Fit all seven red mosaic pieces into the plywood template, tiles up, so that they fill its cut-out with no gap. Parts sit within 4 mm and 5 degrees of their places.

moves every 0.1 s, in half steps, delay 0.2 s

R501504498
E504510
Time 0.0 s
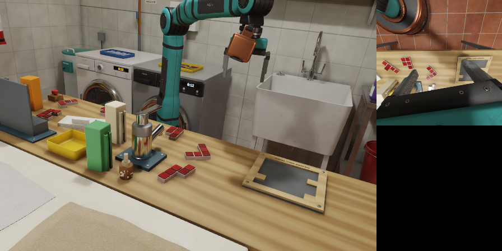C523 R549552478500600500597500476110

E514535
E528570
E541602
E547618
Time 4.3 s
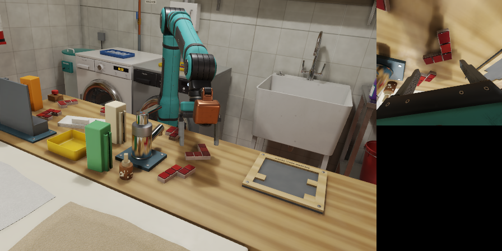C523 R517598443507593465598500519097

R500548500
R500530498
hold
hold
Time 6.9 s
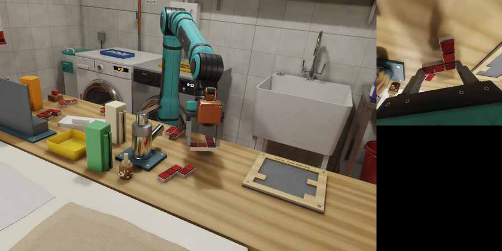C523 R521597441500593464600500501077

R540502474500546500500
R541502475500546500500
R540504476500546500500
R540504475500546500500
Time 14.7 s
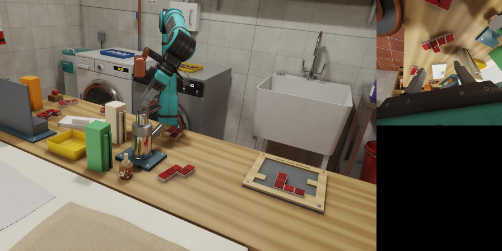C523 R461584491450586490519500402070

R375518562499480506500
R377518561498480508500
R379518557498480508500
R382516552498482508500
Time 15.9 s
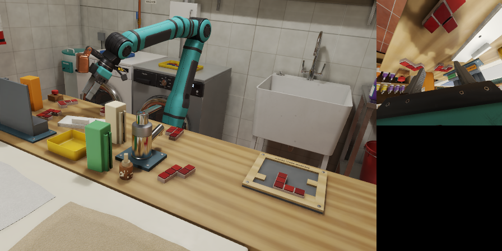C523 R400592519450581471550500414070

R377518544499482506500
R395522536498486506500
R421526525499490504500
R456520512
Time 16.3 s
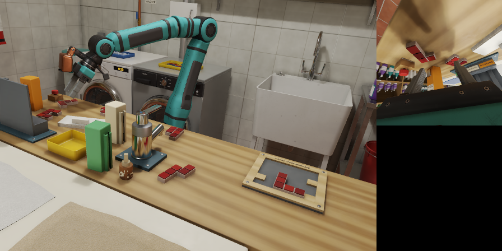C523 R380595527451579464559500420070

hold
hold
hold
hold
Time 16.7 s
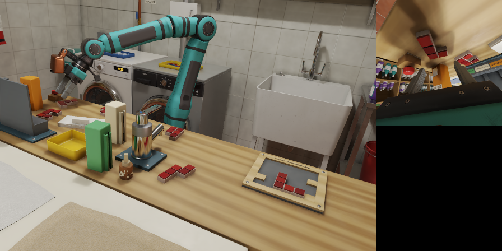C523 R374597529451579462561500421070

hold
hold
R502502494
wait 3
R502524494
R502542494500498500500
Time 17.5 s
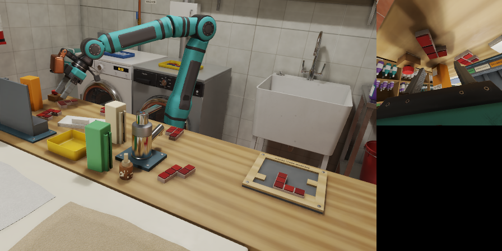C523 R374597529451579463561500421070

R502554494
R504548495
R504530495
hold
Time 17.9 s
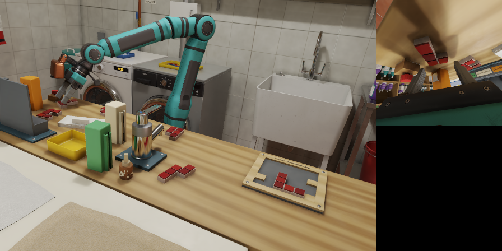C523 R374604528451579462562500421070

hold
R502502497500500500460
R502502497500500500460
R502502497500500500460
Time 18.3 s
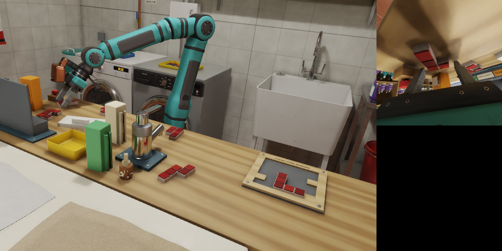C523 R374606528451579462562500421060

R502502497500500500490
R501502496500500500490
R501502496500500500490
hold
R502502497
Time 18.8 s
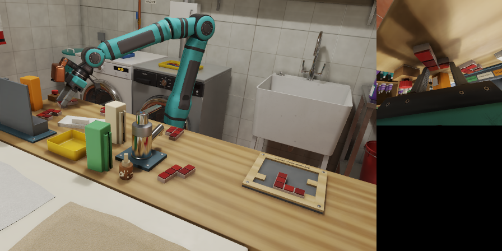C523 R374606528451578462562500421051

hold
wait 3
R502478497
R507458495
R530444485500494500500
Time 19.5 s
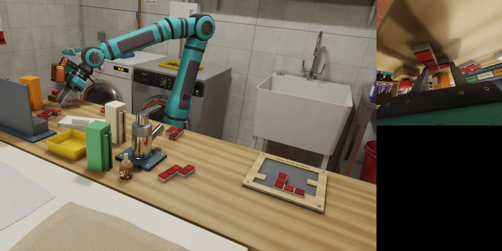C523 R374605529451578462562500421051

R558454475500486500500
R592466458500478500500
R618478450500472500500
R634486443501468499500
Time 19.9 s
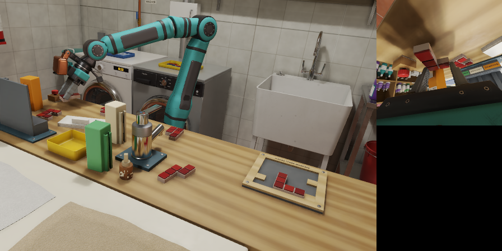C523 R384596525454578458568500427051

R640488441501466499500
R642490441501464499500
R641490440499464498500
R642490442499464498500
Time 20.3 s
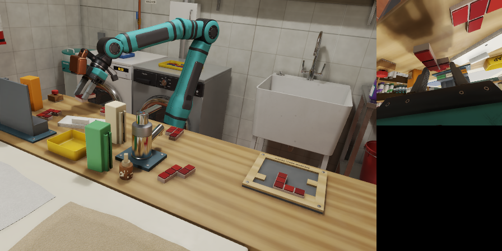C523 R404593516462578451579501439051

R642492441501466497500
R643496438501466497500
R641500436501464497500
R641504433499464498500
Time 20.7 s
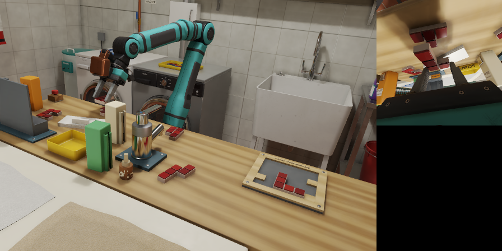C523 R428591507472578445590501456051

R639504434499464498500
R639506432499464498500
R638506430501464497500
R637508428501464498500
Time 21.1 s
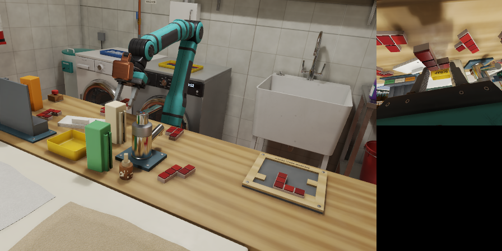C523 R451591496484578440597501475051

R636508426502466498500
R637508427500466498500
R636508427500464498500
R635508425500464498500
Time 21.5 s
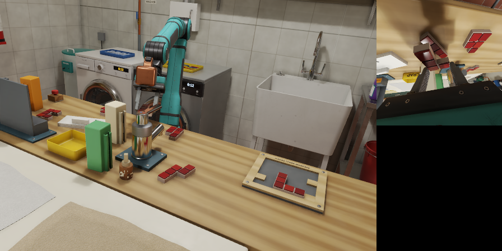C523 R477591483498579438600501498051

R632508422500464498500
R631510421500466498500
R629508422500464498500
R630510422500464498500
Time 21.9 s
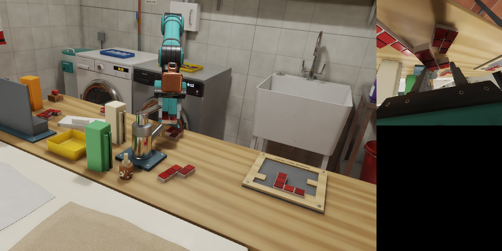C523 R496592472509579439599501516051

R630508419500464498500
R630510419501466498500
R628508418500466500500
R628508418498466499500
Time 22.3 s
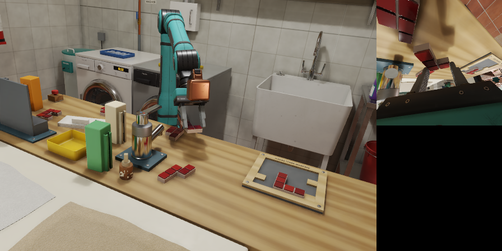C523 R521593458523579443593500538051

R628508418498464499500
R626510418501464498500
R624510414501464498500
R621510411501466498500
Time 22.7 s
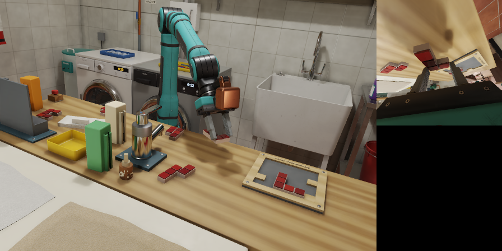C523 R540593446533579448584501554051

R620508408500466497500
R618508410500466497500
R617510409500466497500
R619510409500466500500
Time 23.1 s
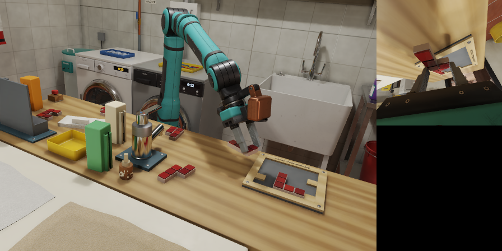C523 R560594432543579456572500570051

R617510408500466500500
R617510409500466500500
R610512414499468498500
R590520429499474498500
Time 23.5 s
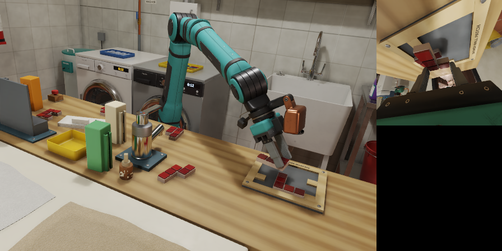C523 R580595417550579465556500583051

R563528450499482498500
R536524473501490497500
hold
R504506496
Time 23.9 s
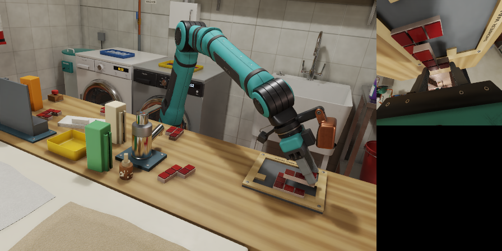C523 R593598407555578472545500589051

hold
hold
hold
hold
hold
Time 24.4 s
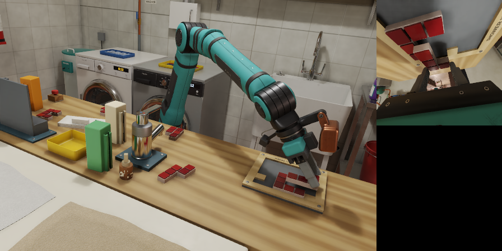C523 R593598407556578472545500589051

R502506499
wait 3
R501508497
R501512497
R501518497
R501520497
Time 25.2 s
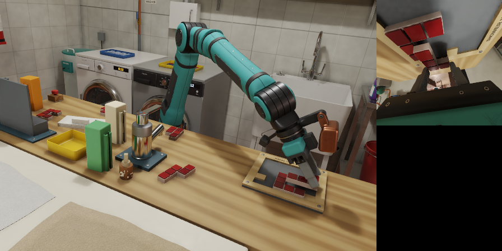C523 R593599407556578472545500589051

R501524497
R503526496
R503524496
hold
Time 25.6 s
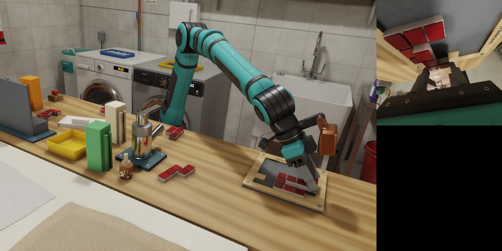C523 R593601407556578472545500589051

R503510496
R503508496
R503510496
R501508497
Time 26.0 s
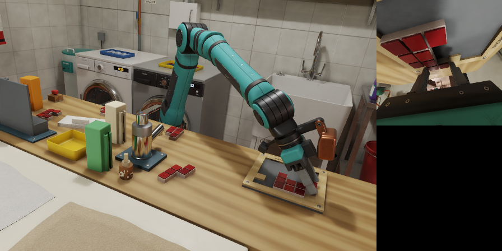C523 R593604407556578472545500589051

hold
hold
R501504497500500500510
R501504497500500500509
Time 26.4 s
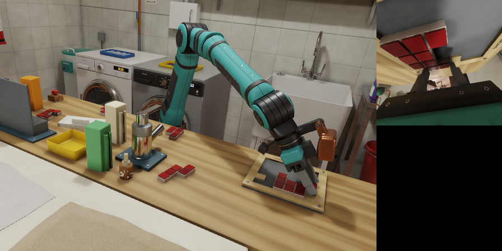C523 R593604407556578472545500589051

hold
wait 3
R503478496
R500454500
R483442515
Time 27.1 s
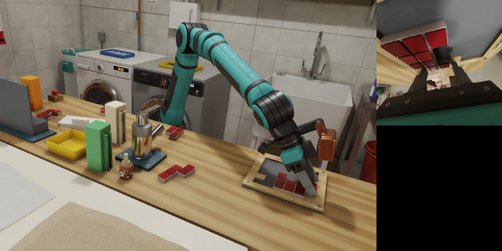C523 R593604407556578472545500589060

R463456537
R435474562501502502500
R417490580501502502511
R405500591
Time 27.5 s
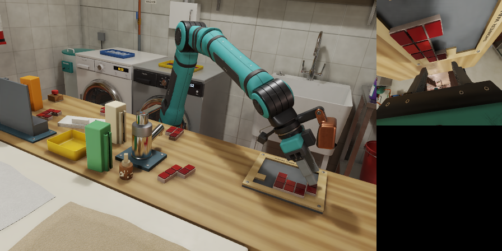C523 R589595411556578472545500589060

R402504595501502502500
R403504595
R402502593501502502500
R399502591
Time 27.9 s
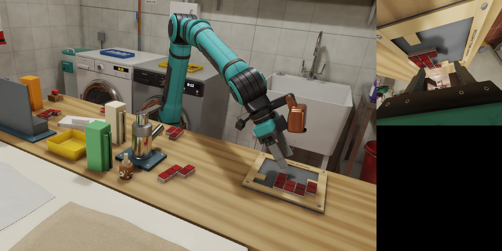C523 R573594426555578471546500589071

R398504590501502502500
R397504588
R395504587
R393502584501502502500
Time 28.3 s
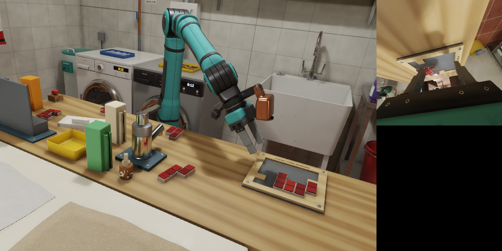C523 R555594443554579471547500588071

R391502581
R391502581
R391502580503502501500
R389502581
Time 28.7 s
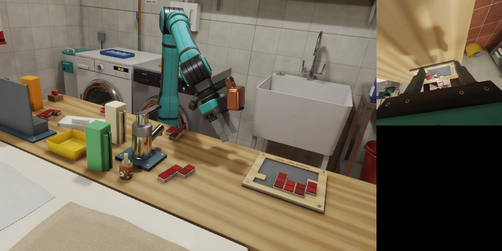C523 R537593457554579470548501588071

R387502578501502502500
R386504575501502502500
R386502570
R384502567502502503500
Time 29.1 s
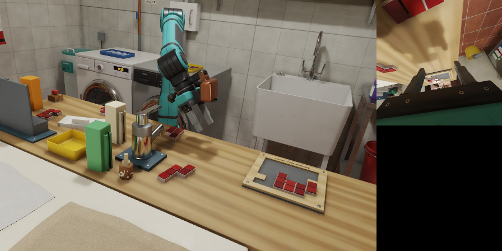C523 R517593472554579470549500587071

R382502567502502503500
R382502567
R381502566501502502500
R380502564501502502500
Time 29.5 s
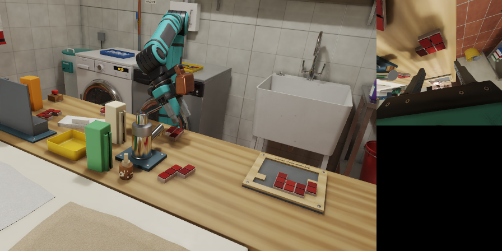C523 R497593484553579469550500587071

R377502564
R377502563502502503500
R376502561
R376502557504502502500
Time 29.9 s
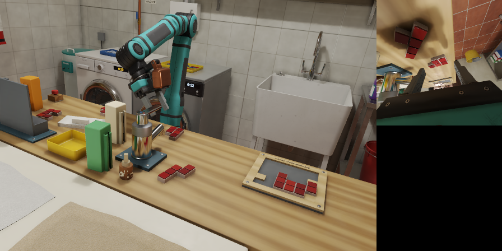C523 R474593497553579468551501586071

R375502556
R373504552503502501500
R371508549501502502500
R372512547502502503500
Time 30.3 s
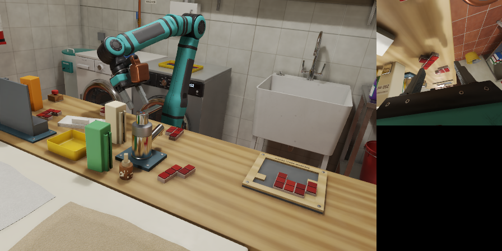C523 R455593506552579468552500586071

R374516544502502503500
R397522535
R424524526
R458520512
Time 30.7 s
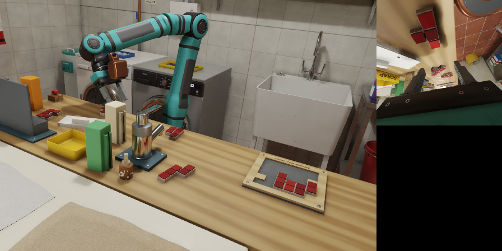C523 R432595516552579468553500585071

hold
hold
hold
hold
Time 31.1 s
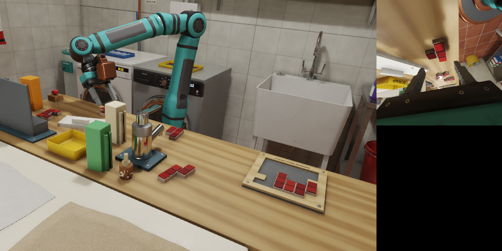C523 R426597518551580468553500585071

hold
hold
R501502497
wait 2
R502522496
R504542495
R503554493
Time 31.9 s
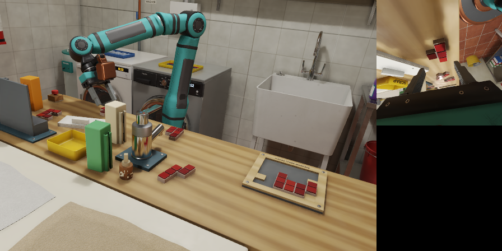C523 R426597518551580468553500585071

R502548496
R501530497
hold
hold
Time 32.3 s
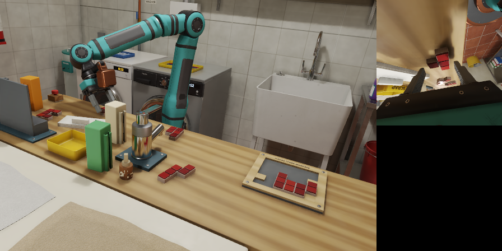C523 R426605517551580468553500585071

R502504496500500500460
R502504496500500500460
R502504496500500500460
R501504497500500500490
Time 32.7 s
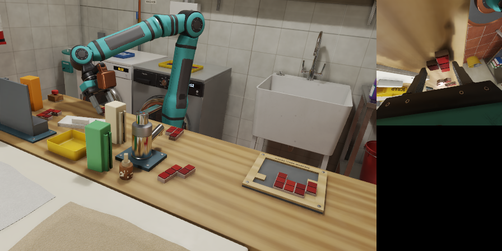C523 R426605517551580468553500585051

R502504499500500500490
R502504499500500500490
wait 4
R502480496
R504458495500502500500
R521440485500506500500
